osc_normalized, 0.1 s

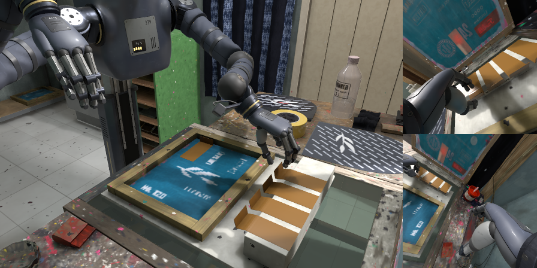R 463 -398 338, 0 0 -100, 100 0 0, 96, tips 15 -12 123, 21 106 124, 4 106 125, -13 107 122, -28 104 102. L 686 -31 101, 26 4 -97, -96 -14 -26, 28, tips 15 -26 124, 24 -69 125, 7 -69 125, -10 -40 66, -21 -39 59. Base. Camera 999 -634 538, -61 63 -48, 72 69 -1

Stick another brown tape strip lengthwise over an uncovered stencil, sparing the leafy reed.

[0.000, 0.000, 0.000, 0.000, 0.000, 0.000, -1.00, 0.000, 0.000, 0.000, 0.000, 0.000, 0.000, 0.000, 0.000, 0.000, 0.000, 0.000, 0.000, 0.000, 0.000, 0.000, 0.002, 0.001, -0.003, 0.000, 0.000, 0.000, 0.44, 0.003, -0.014, 0.001, 0.000, 0.010, 0.000, 0.000, 0.010, 0.000, 0.000, 0.000, 0.000, 0.000, 0.000, 0.000, 0.000, 0.000, 0.000]
